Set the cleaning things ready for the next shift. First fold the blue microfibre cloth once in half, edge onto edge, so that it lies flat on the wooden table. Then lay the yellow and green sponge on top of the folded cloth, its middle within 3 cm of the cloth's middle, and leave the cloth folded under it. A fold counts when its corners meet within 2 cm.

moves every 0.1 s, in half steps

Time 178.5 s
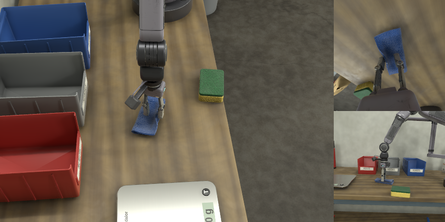C551 R493699412500600501403499525029

hold
hold
hold
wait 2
R503480503
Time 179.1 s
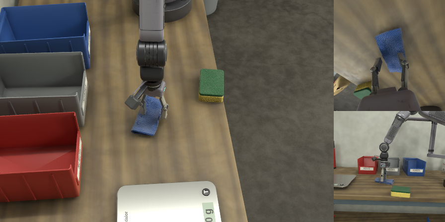C551 R493699412500600501403499525042

R512458508500498500511
R532442519502496501500
R551440531502492499527
R572450545504490499500
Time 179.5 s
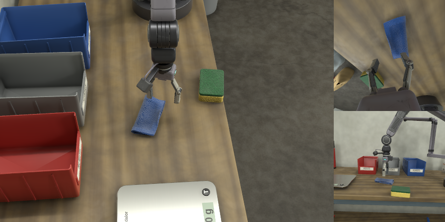C551 R501687417500600502402500521061

R588466556507488498529
R595484562507488498500
R593502562505488497500
R586520557505488497500
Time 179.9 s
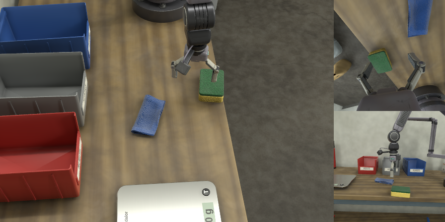C551 R521685430501600506401500512086

R575534552506490500500
R555542541
R536538527502496499500
R518524511
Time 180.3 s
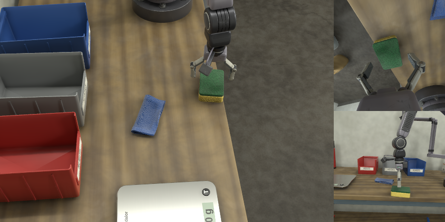C551 R531693437501600509400500508086

R506508502500498500500
R500500500
hold
R500502500
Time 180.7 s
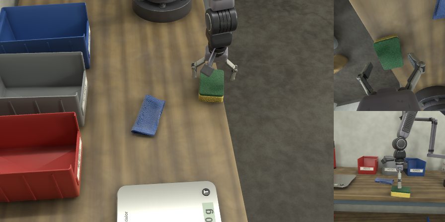C551 R532693437500600508400500507086

R499520504
R497540510
R497544510502500499500
R500536506
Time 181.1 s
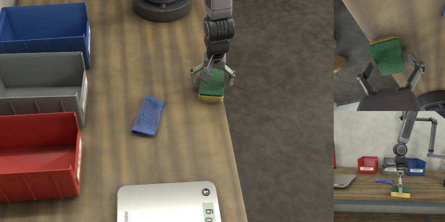C551 R531700439501600509400500507086

R499522502
R500508500
hold
R500500500500500500463
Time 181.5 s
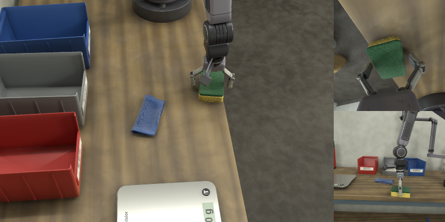C551 R531702439501600509400500507086

hold
hold
hold
hold
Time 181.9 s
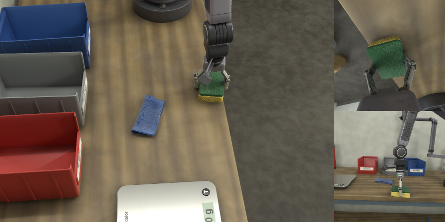C551 R531702439501600509400500507061

hold
hold
hold
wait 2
R496484499500502500500
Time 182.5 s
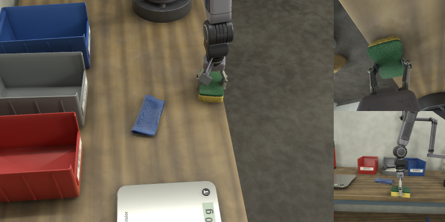C551 R531702439501600509400500507051

R490464493
R478450483500504500500
R461446475500506500500
R444446463500506500500
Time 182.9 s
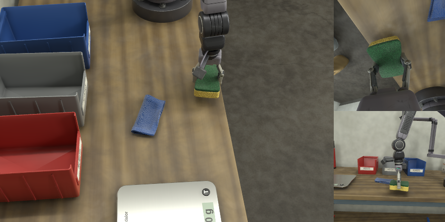C551 R527693436501600509401500511050

R430448453500508500500
R419456448498510499500
R411468446498510501500
R408488445498510501500
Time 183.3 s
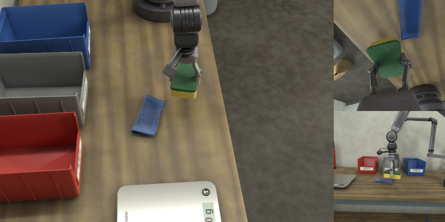C551 R510684426502600508401501517050

R409510447499510502500
R421532455499510502500
R439546464500508500500
R459552476500506500500
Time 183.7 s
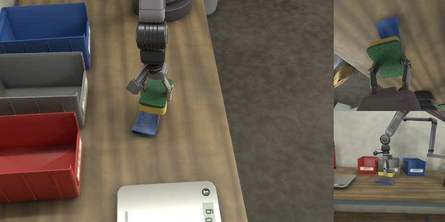C551 R494689416502600508403500524050

R477552487500504500500
R489542495
R498532499
R501516498
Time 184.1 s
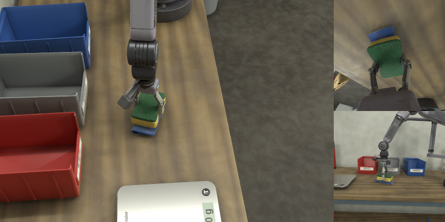C551 R490698414502600508403500525050

hold
hold
hold
R502500501500500500530
hold
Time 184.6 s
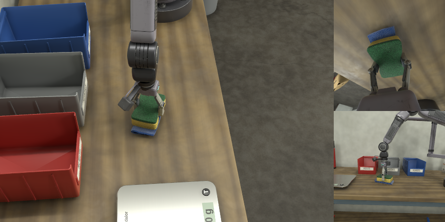C551 R491699414502600508403500525052

hold
hold
hold
hold
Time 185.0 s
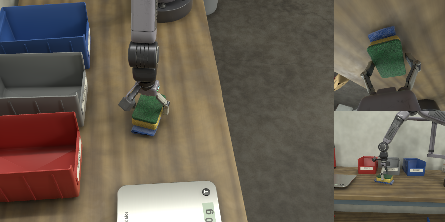C551 R491699414502600508403500525080

hold
hold
R498490499500500500505
R499472498
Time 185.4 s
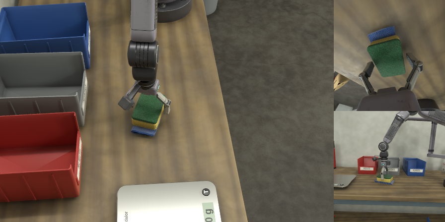C551 R490697414502600508403500525082

R500452494500500500512
R500434494
R500424494
R499422498
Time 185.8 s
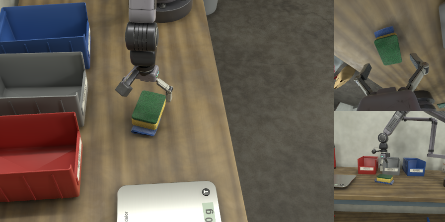C551 R490683413502600508403500525092

R498428499
R498442501498500499500
R499460502
R500482500500500500500
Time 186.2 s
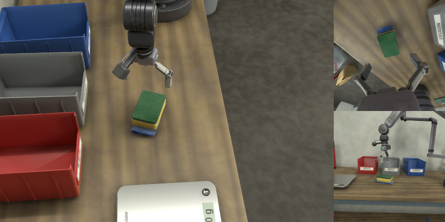C551 R490672413503600507403501525092

hold
hold
hold
hold
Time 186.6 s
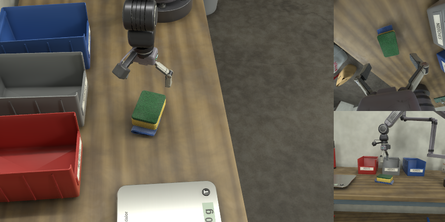C551 R490672413502600507403501525092

hold
hold
hold
hold
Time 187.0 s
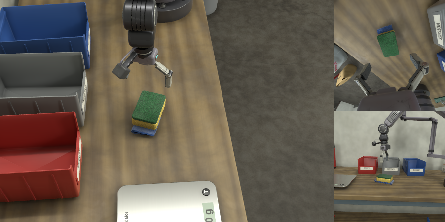C551 R490672413503600507403501525092

done
